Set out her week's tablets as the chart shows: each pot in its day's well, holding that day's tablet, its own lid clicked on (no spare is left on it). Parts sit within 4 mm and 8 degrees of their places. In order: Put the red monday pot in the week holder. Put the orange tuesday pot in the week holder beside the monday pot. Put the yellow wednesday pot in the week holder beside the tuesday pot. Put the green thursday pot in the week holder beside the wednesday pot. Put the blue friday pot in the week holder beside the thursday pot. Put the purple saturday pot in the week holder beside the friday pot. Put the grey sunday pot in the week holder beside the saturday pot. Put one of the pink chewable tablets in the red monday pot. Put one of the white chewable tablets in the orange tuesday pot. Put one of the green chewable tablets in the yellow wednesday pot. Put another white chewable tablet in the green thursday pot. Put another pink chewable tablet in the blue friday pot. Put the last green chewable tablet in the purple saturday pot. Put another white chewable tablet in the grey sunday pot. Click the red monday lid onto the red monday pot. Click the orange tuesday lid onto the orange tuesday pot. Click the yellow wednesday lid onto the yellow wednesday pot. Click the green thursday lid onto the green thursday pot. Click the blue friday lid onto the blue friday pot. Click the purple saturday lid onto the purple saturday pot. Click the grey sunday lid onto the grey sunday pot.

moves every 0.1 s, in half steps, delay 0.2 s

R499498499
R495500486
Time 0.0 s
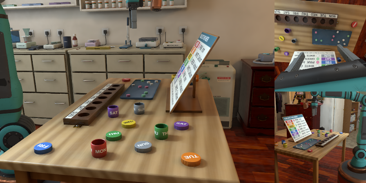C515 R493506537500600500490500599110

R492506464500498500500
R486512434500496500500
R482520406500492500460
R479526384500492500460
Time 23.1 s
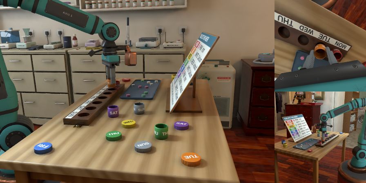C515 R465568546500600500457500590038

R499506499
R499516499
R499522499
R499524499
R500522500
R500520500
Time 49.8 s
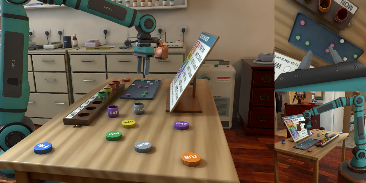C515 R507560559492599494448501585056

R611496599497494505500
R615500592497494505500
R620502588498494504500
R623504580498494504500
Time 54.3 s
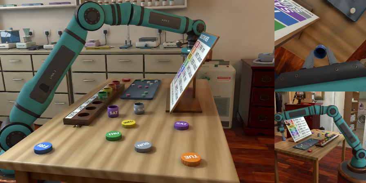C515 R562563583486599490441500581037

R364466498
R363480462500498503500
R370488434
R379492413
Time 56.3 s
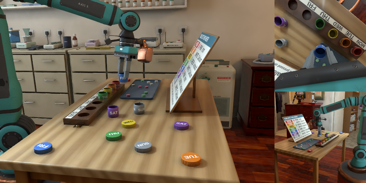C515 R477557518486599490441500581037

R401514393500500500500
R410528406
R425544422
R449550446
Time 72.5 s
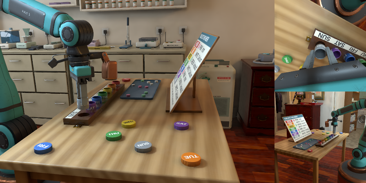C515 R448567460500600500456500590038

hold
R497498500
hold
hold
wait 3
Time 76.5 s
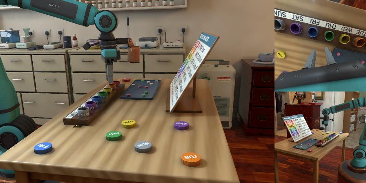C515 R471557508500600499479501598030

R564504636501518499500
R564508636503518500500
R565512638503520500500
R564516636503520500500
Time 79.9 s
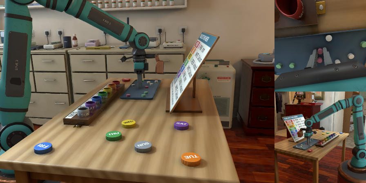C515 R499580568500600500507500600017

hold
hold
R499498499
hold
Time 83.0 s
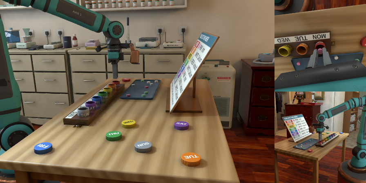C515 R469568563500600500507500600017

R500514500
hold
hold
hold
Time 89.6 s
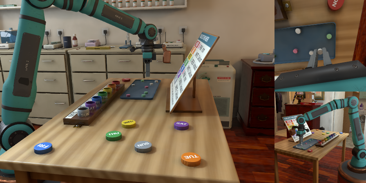C515 R509567590500600500508500600017

R407462409
R402478403
R399488400
R398494401
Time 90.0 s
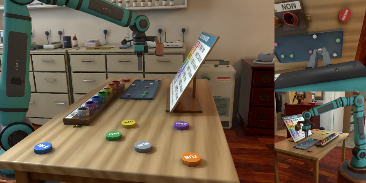C515 R496559577500600501508499600017

R398500401
R398508401
R399514403
R407520409
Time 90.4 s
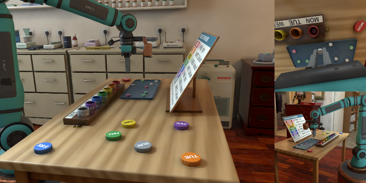C515 R481559561500600501508499600017

R419524422
R441528443
R461530463
R480522481
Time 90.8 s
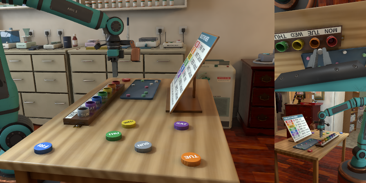C515 R467563548500600501508499600017

hold
hold
hold
hold
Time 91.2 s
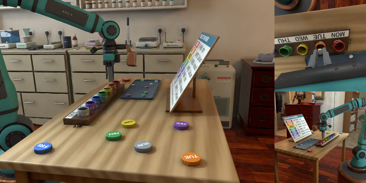C515 R465566546500600500508500600017

hold
hold
R497510500
R497520500
R497526500
R499524501
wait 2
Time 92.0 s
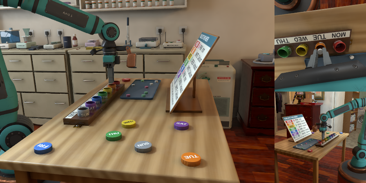C515 R465569546500600500508500600017

R499502499
hold
hold
hold
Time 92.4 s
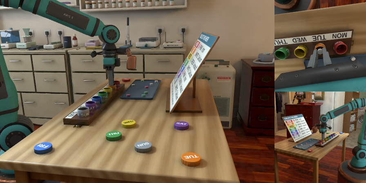C515 R465571546500600500508500600017

R499496499499500499510
R499496499499500499508
hold
R499498501
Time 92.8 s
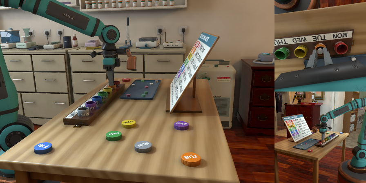C515 R465571546500600500508500600027

hold
hold
R499498499
hold
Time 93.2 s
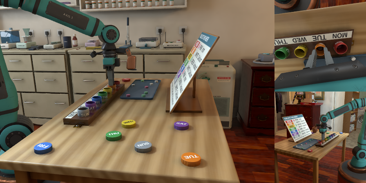C515 R465571546500600500508500600025

hold
R501480499
R509460498
R533448492
R560448486500500500505
R590460481
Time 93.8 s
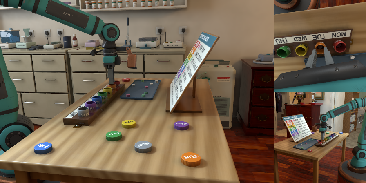C515 R466566546500600500507500600025

R610472479
R619486477
R620496475
R622506474
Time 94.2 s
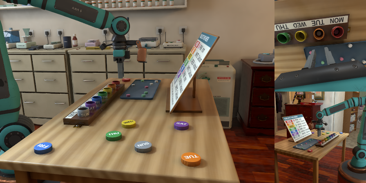C515 R482561543500600500507500600030

R617516475
R597536480
R569554484
R537558491
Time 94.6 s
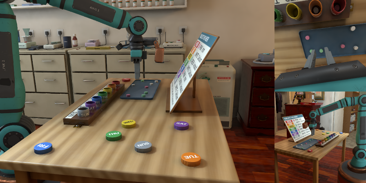C515 R501564539500600500508500600030

R517548495
R504532499
R500518500
hold
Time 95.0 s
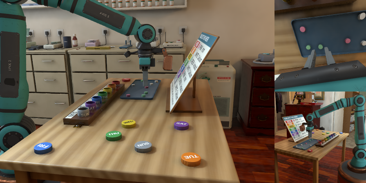C515 R506572538500600500508500600030

hold
hold
hold
R497518500
R497536500
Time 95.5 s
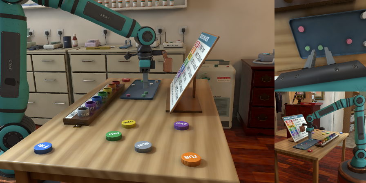C515 R506573538500600500508500600030

R497544500
R497536500
R497520500
hold
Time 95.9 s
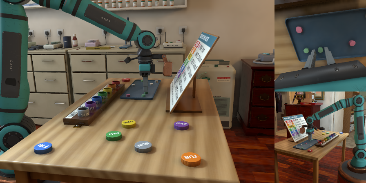C515 R506579538500600500508500600030

hold
hold
hold
R499498499500500500495
hold
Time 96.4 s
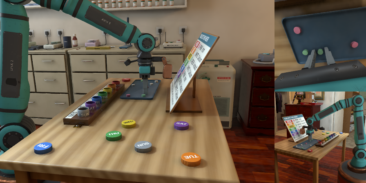C515 R505580538500600500508500600030

R499498499500500500495
hold
R499496501501500499495
hold
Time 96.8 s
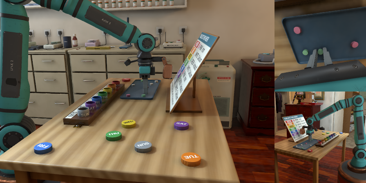C515 R505580538500600500508500600020

R497496500500500500495
R499498499
hold
hold
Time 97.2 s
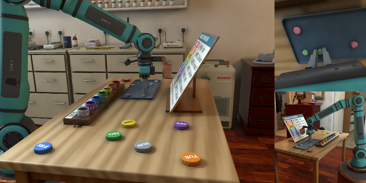C515 R505580538500600500508500600017

hold
R497476500
R496450498
R490416498
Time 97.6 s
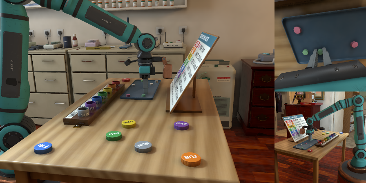C515 R505580538500600500508500600017

R479396495
R447402489
R413422481
R381452475
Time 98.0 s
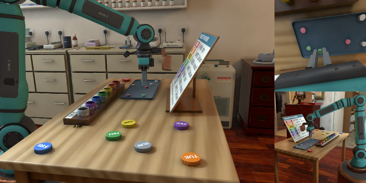C515 R503566538500600500508500600017

R364474472
R357490470
R360502470
R370512472
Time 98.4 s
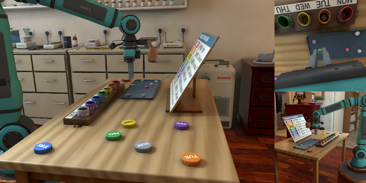C515 R484561534501600500508500600017

R385520477
R415526483
R444528489
R472522493
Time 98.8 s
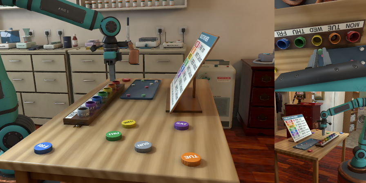C515 R465563530500600500508500600017

R487512498
hold
hold
hold
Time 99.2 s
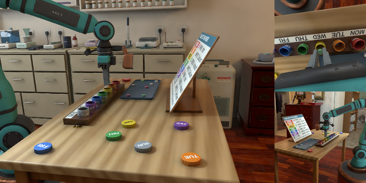C515 R462566529500600500508500600017

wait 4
R499510499
R499520499
R499526499
R500522500
R500514500501500499500
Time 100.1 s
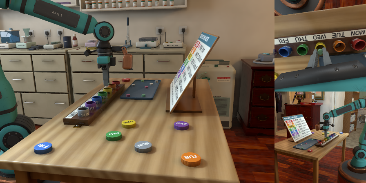C515 R461568529500600500508500600017

hold
hold
hold
hold
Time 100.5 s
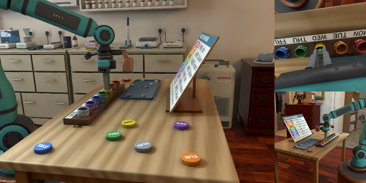C515 R462571529500600500508500600017

hold
hold
R499500501
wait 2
R497498500500500500510
R497498500500500500508
hold
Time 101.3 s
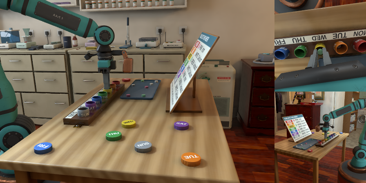C515 R462571529500600500508500600017

hold
R500498500
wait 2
R504476504
R512456513
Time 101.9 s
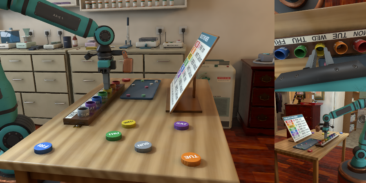C515 R462571529500600500508500600025

R533442537
R556442562500500500505
R580452586
R594462601
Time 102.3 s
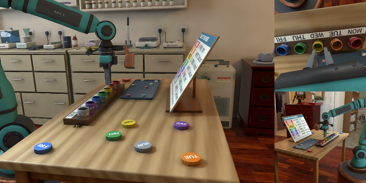C515 R466564533501600500508500600026

R599472607
R600480612
R600486612
R603490612
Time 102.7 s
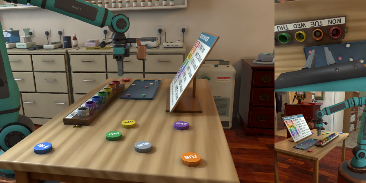C515 R481559549500600500508500600030

R603496612
R603502612
R602510610
R602514610
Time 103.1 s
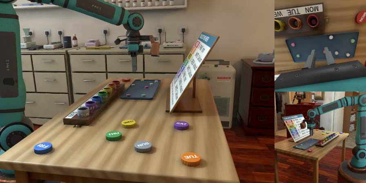C515 R497558567500600500507500600030

R600520609
R598528606
R584544591
R567558572
